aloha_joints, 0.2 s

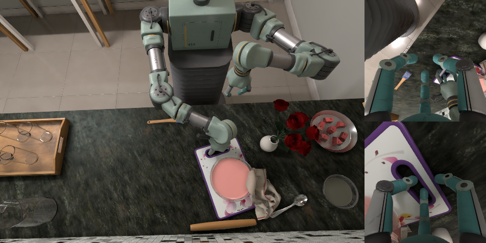R joints 86 -2 -92 61 -125 104 74, 559 67 927, 0 0 -100, -73 69 0, 32, tips 0 -25 146, 26 14 147, -15 6 148. L joints 102 35 -74 127 -114 128 120, 355 136 1108, 0 0 -100, 34 94 0, 35, tips 0 26 147, 22 -13 146, -22 -13 146. Torso joints 384. Base. Camera 793 -67 1899, -36 -3 -93, 2 100 -4
[1.772, 0.616, -1.294, 2.220, -1.990, 2.226, 2.097, 0.25, 0.000, 0.026, 0.147, 0.022, -0.013, 0.146, -0.022, -0.013, 0.146, 1.506, -0.043, -1.605, 1.066, -2.189, 1.817, 1.300, 0.22, 0.000, -0.025, 0.146, 0.026, 0.014, 0.147, -0.015, 0.006, 0.148, 0.384, 0.000, 0.000, 0.000]

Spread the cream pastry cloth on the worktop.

[1.772, 0.616, -1.294, 2.220, -1.990, 2.226, 2.097, 0.25, 0.000, 0.026, 0.146, 0.022, -0.012, 0.147, -0.022, -0.013, 0.147, 1.507, -0.043, -1.609, 1.065, -2.189, 1.822, 1.298, 0.00, 0.000, -0.006, 0.138, -0.002, -0.001, 0.132, 0.015, -0.008, 0.128, 0.384, 0.000, 0.000, 0.000]
